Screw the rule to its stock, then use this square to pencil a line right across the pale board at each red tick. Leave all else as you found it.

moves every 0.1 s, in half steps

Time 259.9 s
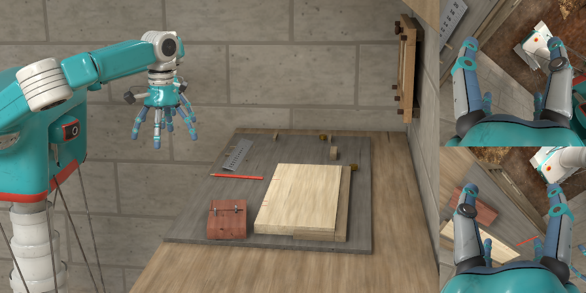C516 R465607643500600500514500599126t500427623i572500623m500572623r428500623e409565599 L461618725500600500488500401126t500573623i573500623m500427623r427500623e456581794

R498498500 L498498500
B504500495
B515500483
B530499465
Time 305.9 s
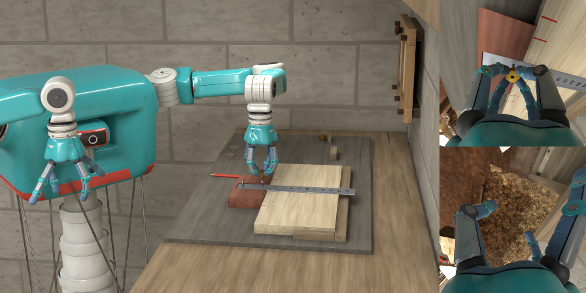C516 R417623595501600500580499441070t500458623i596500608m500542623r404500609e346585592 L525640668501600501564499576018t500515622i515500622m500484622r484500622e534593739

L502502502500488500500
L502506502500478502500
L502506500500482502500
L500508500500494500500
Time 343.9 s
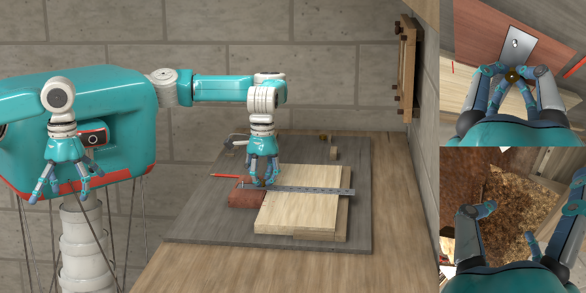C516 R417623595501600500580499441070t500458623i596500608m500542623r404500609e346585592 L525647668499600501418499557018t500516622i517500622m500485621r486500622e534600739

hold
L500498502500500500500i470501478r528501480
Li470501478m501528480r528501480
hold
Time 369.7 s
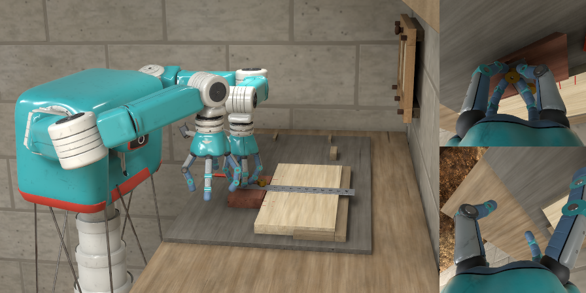C516 R494624598500600500600500492070t500458623i596500608m500542623r404500609e432586563 L512646667500600501484499599024t500518623i519500623m500481622r482500622e521597738

L498498502500406500500r497500500
L498496500500390500500t500503500m500499500
L498496500500384498500m500499500r499500500
L498496500500384498500i501500500r499500501
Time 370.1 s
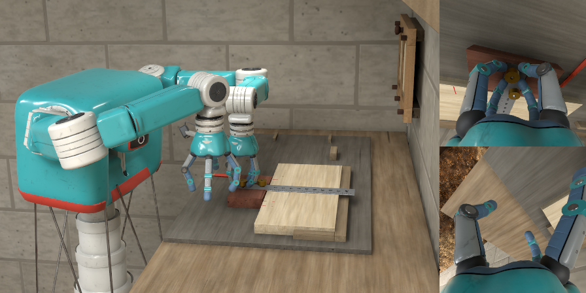C516 R494623598500600500600500492070t500458623i596500608m500542623r404500609e432586563 L512646667500600501420499560030t500522623i522500623m500479622r479500622e521597738

L498496500500384500500t500501500m500499501
L498498500500384500500
L500498502500384498500r499500500e500506500
L498496502500384498500
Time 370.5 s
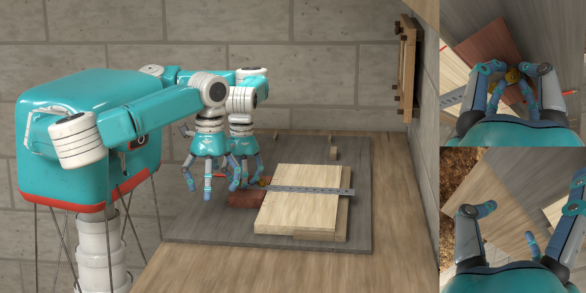C516 R494623598500600500600500492070t500458623i596500608m500542623r404500609e432585563 L512646667500600501403500478032t500523623i522500623m500478623r478500623e521597738

L498498500500386500500
L498498500500386500500
L498498500500384498500
L498496500500384498500
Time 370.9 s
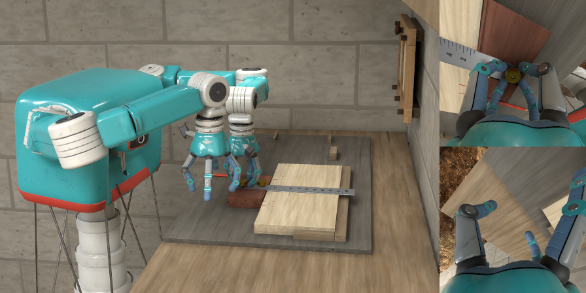C516 R494624598500600500600500492070t500458623i596500608m500542623r404500609e432585563 L512646667500600501453501412032t500523623i523500623m500478623r477500623e521597738

L498496500500384498500
L500496500500386500500
L498498502500386500500
L498498502500384500500
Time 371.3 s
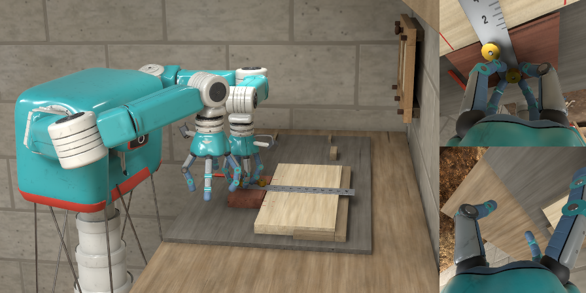C516 R494624598500600500600500492070t500458623i596500608m500542623r404500609e432585563 L512646667500600501536501407032t500523623i523500623m500478623r477500623e521596738

L498498500500384498500
L498496500500386498500
L498496500500386500500
L498498502500384500500
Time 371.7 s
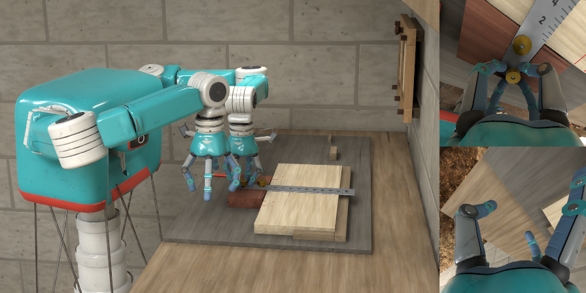C516 R494623598500600500600500492070t500458623i596500608m500542623r404500609e432585563 L512646667500600500595500467032t500523623i523500623m500478623r477500623e521595738

L498498500500384500500
L498496500500384500500
L500496500500386500500
L500498500500384498500
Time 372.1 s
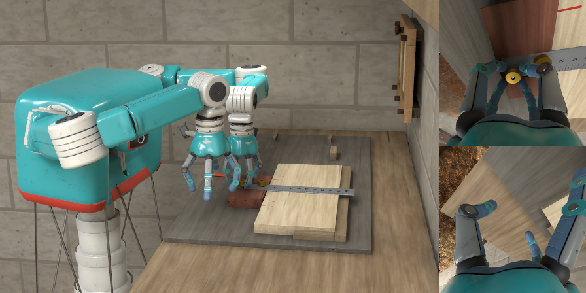C516 R494623598500600500600500492070t500458623i596500608m500542623r404500609e432585563 L512646667499600500586500550032t500523623i523500623m500478623r477500623e521595738

L498498500500390498500
L498496500500428500500
L498496502500472500500
hold
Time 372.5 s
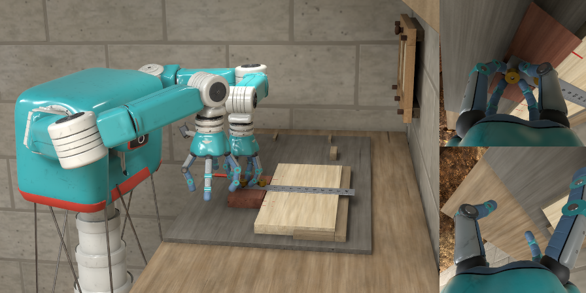C516 R494623598500600500600500492070t500458623i596500608m500542623r404500609e432585563 L512646667500600500548500588032t500523623i523500623m500478623r477500623e521594738

hold
L498498500500502500500t500496500i497500500m500504500r504500500
L498498500500504500500t500494500i495500500m500506500r505500500
L498498500500508500500t500494500i495500500r505500500
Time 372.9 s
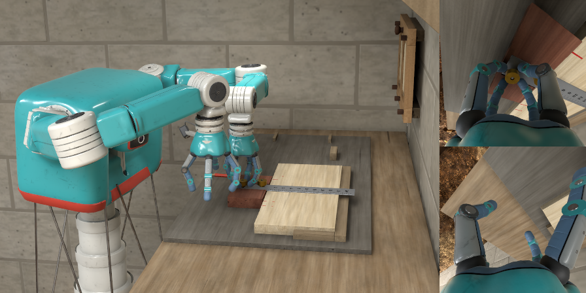C516 R494623598500600500600500492070t500458623i596500608m500542623r404500609e432585563 L512646667500600500549500587026t500519623i521500623m500480624r480500623e521594738

L498496500500510500500t500495500i495500500m500505500r506500500
L498496500500520500500t500496498i494500498m500508497r506500498
L498498500500534500500t500488493i483500490m500520489r518500490
L498498500500566500500t500482489i476500485m500527483r525500484
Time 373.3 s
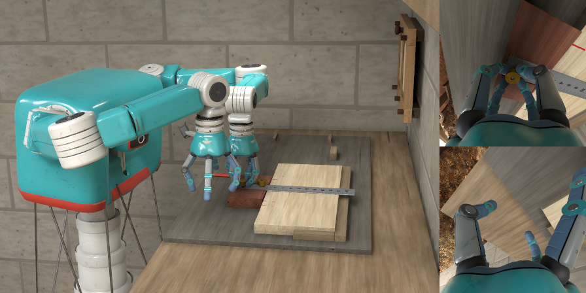C516 R494624598500600500600500492070t500458623i596500608m500542623r404500609e432585563 L512646667500600500562500578020t500516623i517500623m500483624r483500623e521594738

L498496500500596500500t500485491i480500488m500523486r521500487
L498496502500612500500t500485491i479500488m500523486r522500487
L498496502500614500500t500484491i478500487m500525485r523500486
L498496500500614500500t500483490i477500486m500526484r524500485
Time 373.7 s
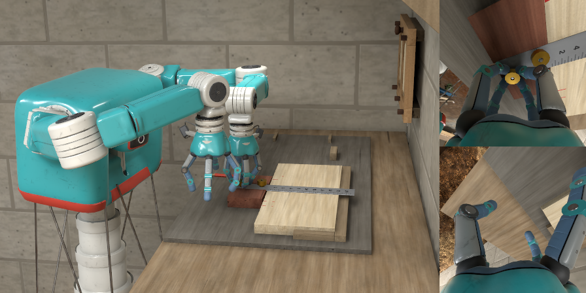C516 R494624598500600500600500492070t500458623i596500608m500542623r404500609e432585563 L512646667500600500599500512019t500515622i516500622m500483623r484500622e521595738

L498496500500614500500i476500485m500527483r525500484
L498496500500614500500
L498496500500614500500
L498496502500614500500m500526483
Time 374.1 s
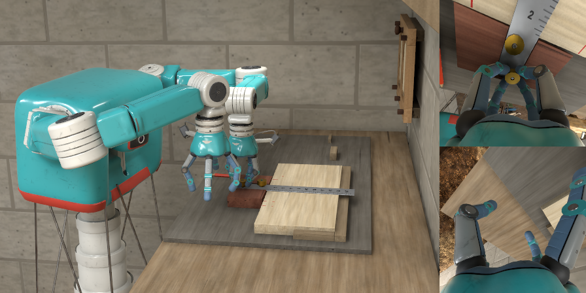C516 R494623598500600500600500492070t500458623i596500608m500542623r404500609e432585563 L512646667500600501574500433018t500515622i516500622m500483623r484500622e521595738

L498496502500614500500
L498496502500614500500
L500496500500614500500
L500496502500614500500
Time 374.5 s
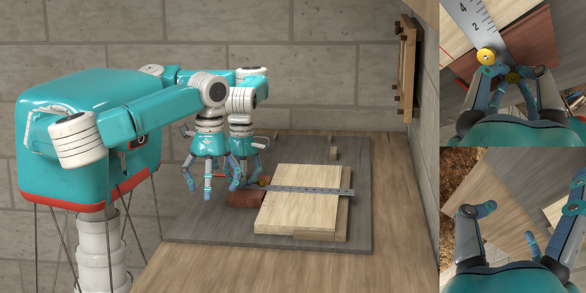C516 R494623598500600500600500492070t500458623i596500608m500542623r404500609e432585563 L512646667500600500498500400018t500515622i516500622m500483623r484500622e521596738

L500496502500614500500
L500496502500614500500
L500496502500616500500
L500496502500614500500
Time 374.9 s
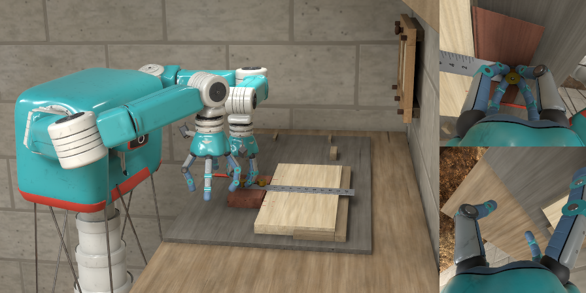C516 R494623598501600500600500492070t500458623i596500608m500542623r404500609e432585563 L512646667500600500423500436018t500515622i516500622m500484623r484500622e521596738

L500496502500614500500
L500496500500614500500
L500496500500614500500
L500496500500614500500
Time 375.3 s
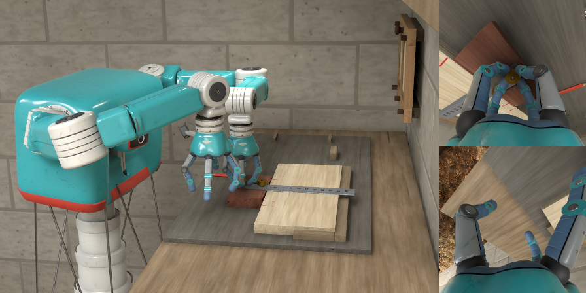C516 R494623598500600500600500492070t500458623i596500608m500542623r404500609e432585563 L512646667500600500401500516018t500515622i516500622m500484623r484500622e521597738

L500496502500614500500
L500496502500614500500
L500496500500616500500
L500496500500614500500
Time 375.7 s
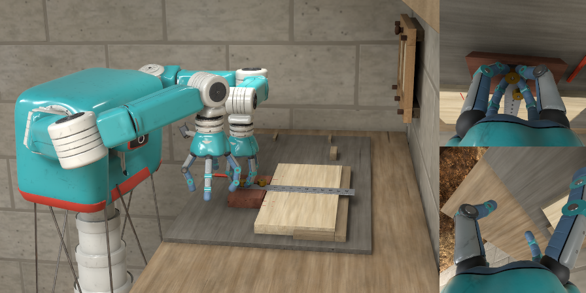C516 R494623598500600500600500492070t500458623i596500608m500542623r404500609e432585563 L512646667500600500447499585018t500515622i516500622m500484623r484500622e521597738

L500494500500606500500
L498494500500568500500
L498496500500526500500
hold
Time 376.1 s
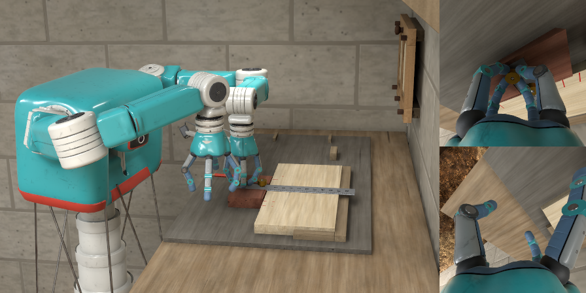C516 R494624598500600500600500492070t500458623i596500608m500542623r404500609e432585563 L512646667499600501496499600018t500515622i516500622m500484623r484500622e521597738

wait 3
L498494500
hold
hold
L498494500500498498500t500491495i487500493m500514493r514500493
L498494500500494498500t500499500i499500500m500501500r501500500
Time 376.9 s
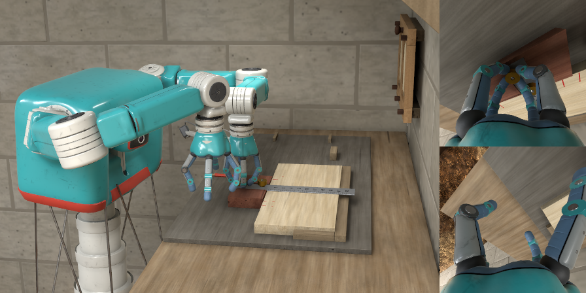C516 R494624598500600500600500492070t500458623i596500608m500542623r404500609e432585563 L512646667500600501494499600019t500516623i516500622m500483623r484500623e521597738

L498494500500486500500t500501500i501500500m500499500r499500500
L498494500500472500500t500502500i502500500m500498500r498500500
L498496500500436500500t500503499i503500499m500497499r497500499
L498498502500404500500t500503499
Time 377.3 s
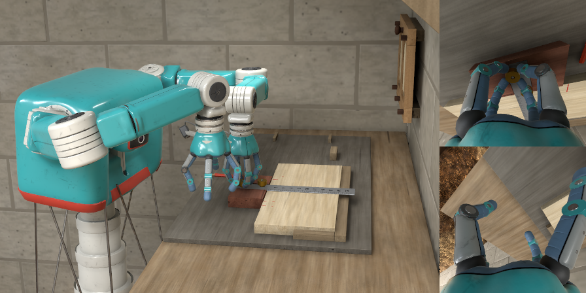C516 R494623598500600500600500492070t500458623i596500608m500542623r404500609e432585563 L512646667500600501460499592025t500519622i519500622m500480623r481500623e521596738

L498498502500388500500t500502500i502500500e500508500
L498498500500384500500t500502500m500498500r498500500
L498498500500384500500t500502501i502500501r498500501
L498498500500386498500
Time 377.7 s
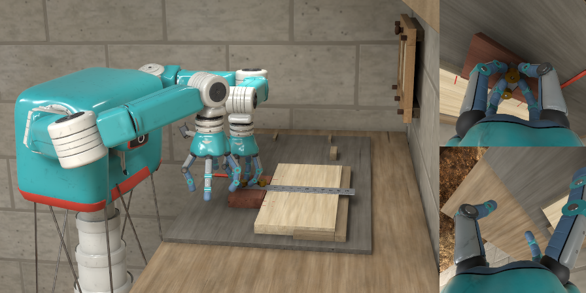C516 R494624598500600500600500492070t500458623i596500608m500542623r404500609e432585563 L512646667499600501404499529030t500522623i521500623m500478623r478500623e521597738

L500496502500386498500
L498496502500386500500
L498498500500384500500i501500500
L498498500500384500500
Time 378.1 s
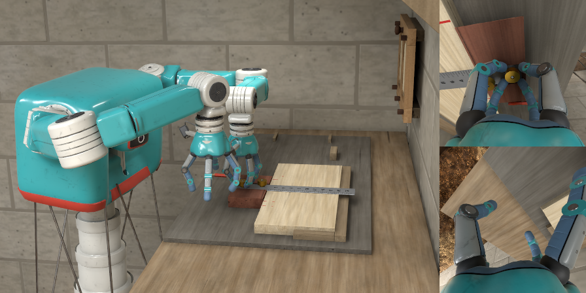C516 R494624598500600500600500492070t500458623i596500608m500542623r404500609e432585563 L512646667500600501415500447031t500522623i522500623m500478623r478500623e521597738

L498496500500386498500
L498496500500384498500
L498498500500384500500
L498498500500384500500
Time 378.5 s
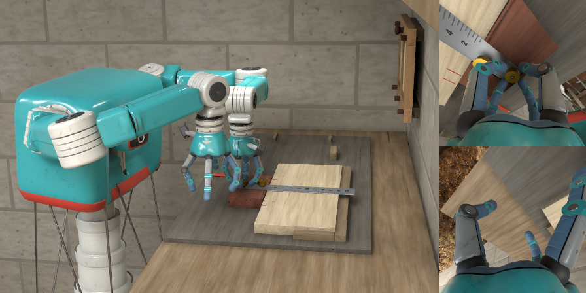C516 R494624598500600500600500492070t500458623i596500608m500542623r404500609e432585563 L512646667499600500485500401031t500522623i522500623m500478623r478500623e521596738

L500498502500384500500
L498496502500384498500
L498496500500384498500
L498496500500384500500
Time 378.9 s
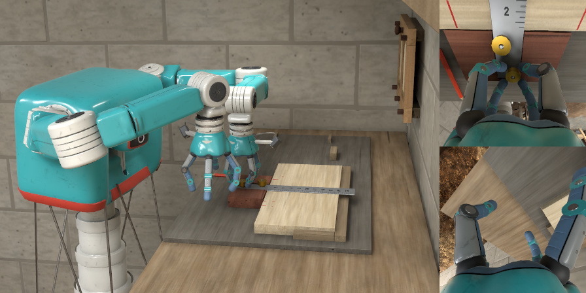C516 R494623598500600500600500492070t500458623i596500608m500542623r404500609e432585563 L512646667500600500566500425031t500522623i522500623m500478623r478500623e521596738

L498498500500384500500
L500498502500386500500
L498496500500384500500
L498496500500386500500
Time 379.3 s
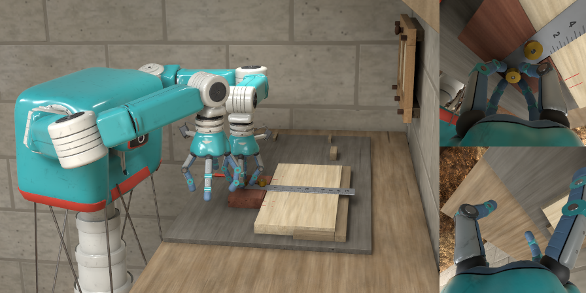C516 R494623598500600500600500492070t500458623i596500608m500542623r404500609e432585563 L512646667500600500600500501031t500522623i522500623m500478623r478500623e521595738

L498498500500384500500
L498498500500384500500
L498498500500384500500
L498496502500392500500
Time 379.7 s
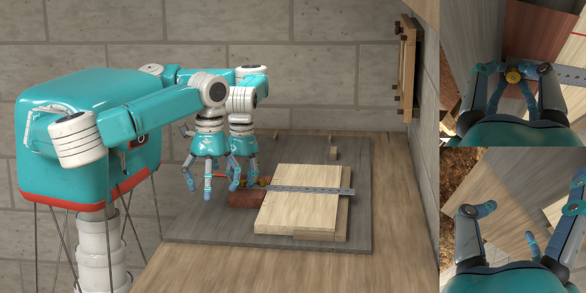C516 R494624598500600500600500492070t500458623i596500608m500542623r404500609e432585563 L512646667499600500565500576031t500522623i522500623m500478623r478500623e521595738

L500496502500434500500
L500498500500476500500
L498498500
hold
Lt500496500i497500500m500503500r504500500
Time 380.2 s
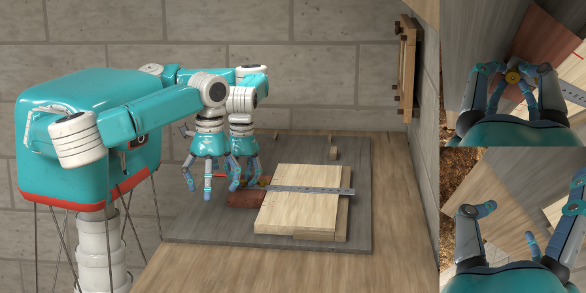C516 R494624598500600500600500492070t500458623i596500608m500542623r404500609e432585563 L512646667499600500548500588031t500522623i522500623m500478623r478500623e521594738

L498496500500502500500t500495500i496500500m500504500r505500500
L498496500500504500500t500495500i496500500r505500500
L498496500500508498500t500495500i496500500m500504500r505500500
L498498500500510498500t500499500i496500500m500504500r501500500
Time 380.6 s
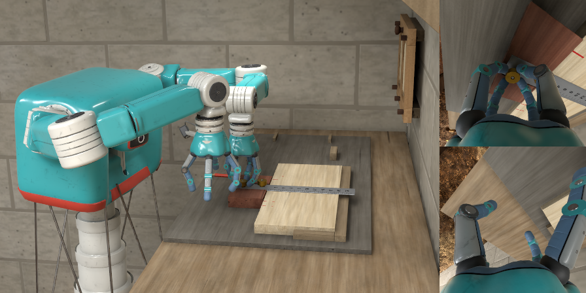C516 R494624598500600500600500492070t500458623i596500608m500542623r404500609e432585563 L512646667500600500551500586023t500517624i519500623m500481623r482500624e521594738

L498498500500520500500t500494497i493500497m500508497r509500496
L498498500500534500500t500485491i481500489m500520488r522500487
L498498500500566500500t500484491i480500488m500521487r524500486
L498496500500596500500t500486492i482500490m500519489r521500488
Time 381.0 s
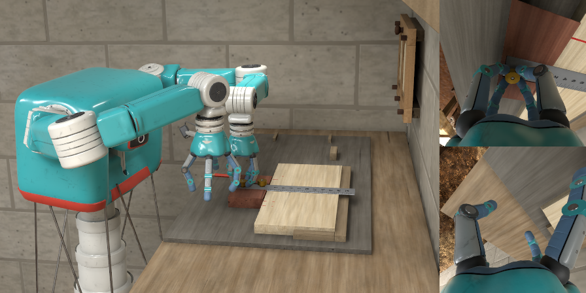C516 R494624598500600500600500492070t500458623i596500608m500542623r404500609e432585563 L512646667500600500573500568019t500516622i516500622m500483622r483500623e521595738

L498496500500612500500m500519489r521500488
L498496500500614500500t500486492i482500490m500520489r522500487
L496496501500614500500
L496496501500614500500
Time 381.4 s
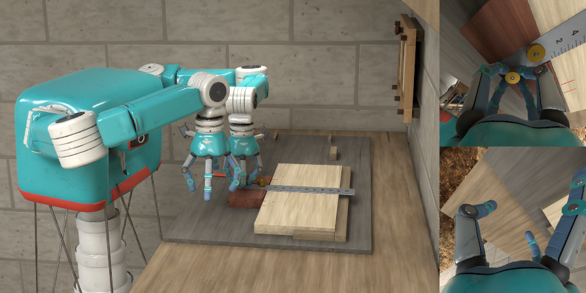C516 R494624598500600500600500492070t500458623i596500608m500542623r404500609e432585563 L512646667500600500600500491019t500516622i516500622m500483622r484500623e521595738

L498496500500616500500
L498496502500614500500t500485492i481500489m500520488
L498496502500614500500m500521488
L498496500500614500500
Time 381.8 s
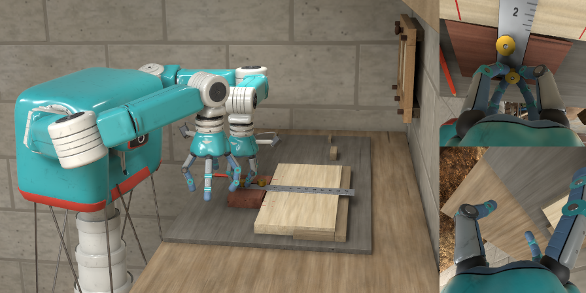C516 R494624598500600500600500492070t500458623i596500608m500542623r404500609e432585563 L512646667500600500558500419019t500516622i516500622m500483622r483500623e521595738

L498496500500614500500
L498496500500614500500
L498496502500614500500
L498496502500614500500
